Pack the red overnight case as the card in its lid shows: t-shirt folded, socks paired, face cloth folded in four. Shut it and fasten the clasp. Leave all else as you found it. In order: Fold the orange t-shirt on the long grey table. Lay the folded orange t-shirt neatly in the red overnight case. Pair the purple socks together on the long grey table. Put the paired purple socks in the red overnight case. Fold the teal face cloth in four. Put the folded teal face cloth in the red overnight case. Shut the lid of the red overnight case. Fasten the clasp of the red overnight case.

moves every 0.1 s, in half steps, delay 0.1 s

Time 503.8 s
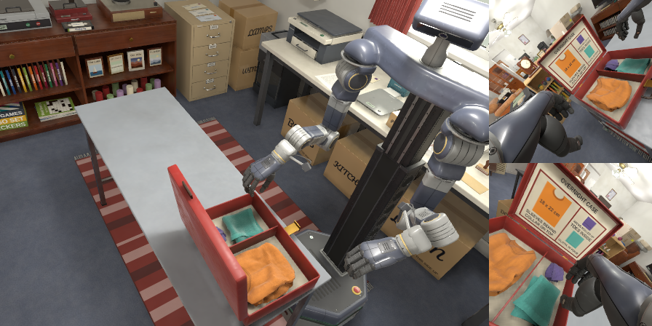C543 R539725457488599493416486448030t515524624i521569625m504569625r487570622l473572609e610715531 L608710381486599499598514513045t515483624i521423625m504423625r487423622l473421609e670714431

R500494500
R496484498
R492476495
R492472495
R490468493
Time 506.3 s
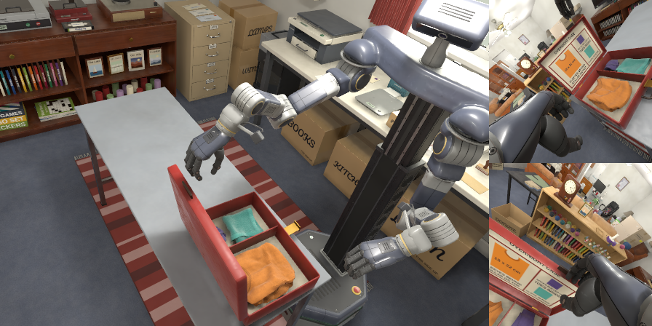C543 R492674420501600500415501448030t515524624i521569625m504569625r487570622l473572609e550660491 L608709381486599499598514513045t515483624i521423625m504423625r487423622l473421609e670714431

R461506479502500498500
R467508484
R473512486500500500500
R475514488500500498500
R481514491502500498500
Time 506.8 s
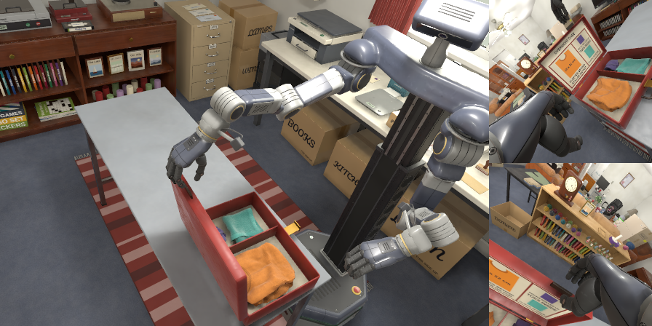C543 R482675414504600502415504448030t515524624i521569625m504569625r487570622l473572609e552645483 L608709381486599499598514513045t515483624i521423625m504423625r487423622l473421609e670714431

R490510495
hold
hold
hold
hold
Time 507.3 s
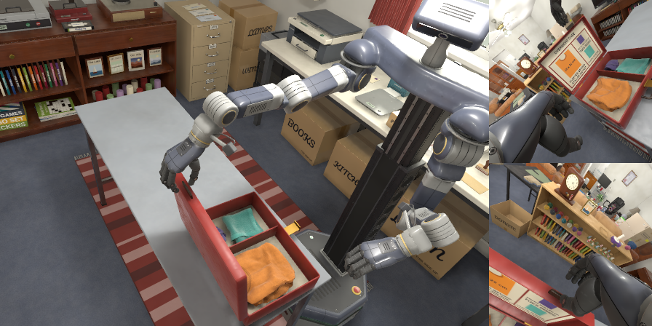C543 R480677412504600503415505448030t515524624i521569625m504569625r487570622l473572609e554639481 L608709381486599499598514513045t515483624i521423625m504423625r487423622l473421609e670714431

hold
R504504506
R504508506t500501500r500499500l500499500
R506510506i500499500m500499500
R508512505i500501500m501500500r500498500l500498500
